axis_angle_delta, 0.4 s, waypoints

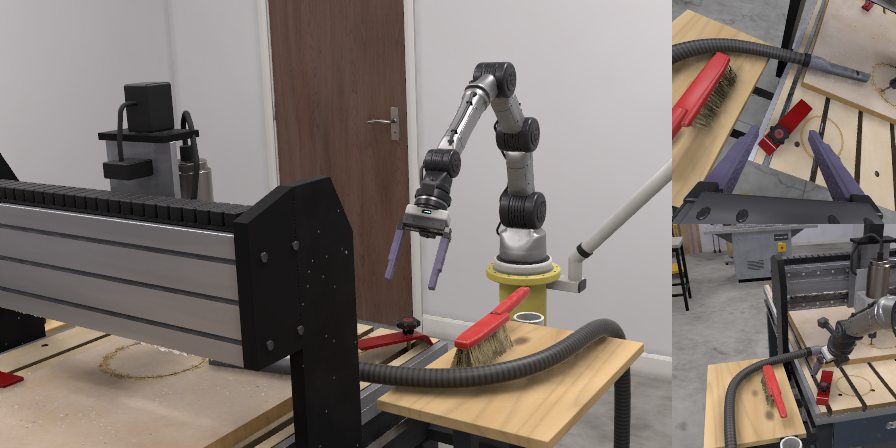R 561 29 1005, 60 3 -80, 24 -96 14, 72. Camera 1885 839 1468, -79 -58 -22, -58 81 -5

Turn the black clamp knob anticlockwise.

position: 1.3 0.1 -4.6; rotation: -0.05 1.00 -0.01 25.1; gripper: 6.0
